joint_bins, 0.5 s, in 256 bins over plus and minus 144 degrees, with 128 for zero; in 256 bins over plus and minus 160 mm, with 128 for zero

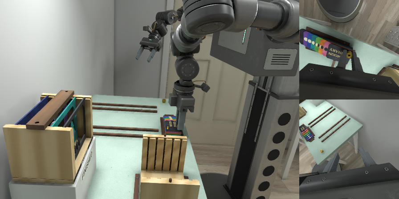R joints 105 93 -115 134 -38 -2 -99, 415 -366 167, 50 50 -71, 71 -71 1, 63. L joints 98 21 -120 129 -64 -11 -170, 379 172 52, 0 0 -100, 6 100 0, 16. Torso joints 706. Camera 662 876 441, -22 -90 -37, -98 21 6

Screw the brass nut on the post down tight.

128 128 128 128 128 128 128 147 128 128 128 128 128 128 134 72 128
